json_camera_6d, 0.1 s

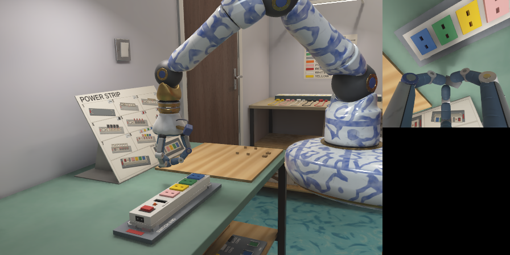R -60 104 943, 0 98 19, -99 2 -10, 14, tips 0 -10 132, 16 8 132, -15 8 132. Base. Camera 348, -4 -98 -19
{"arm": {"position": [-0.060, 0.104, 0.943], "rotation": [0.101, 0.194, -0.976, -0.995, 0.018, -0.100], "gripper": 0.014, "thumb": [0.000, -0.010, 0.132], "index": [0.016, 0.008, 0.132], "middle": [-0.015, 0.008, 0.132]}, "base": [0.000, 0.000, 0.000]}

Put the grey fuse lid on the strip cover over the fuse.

{"arm": {"position": [-0.060, 0.115, 0.887], "rotation": [-0.133, 0.210, -0.969, -0.991, -0.043, 0.127], "gripper": 0.000, "thumb": [0.000, -0.009, 0.131], "index": [0.009, 0.007, 0.128], "middle": [-0.009, 0.008, 0.129]}, "base": [0.000, 0.000, 0.000]}
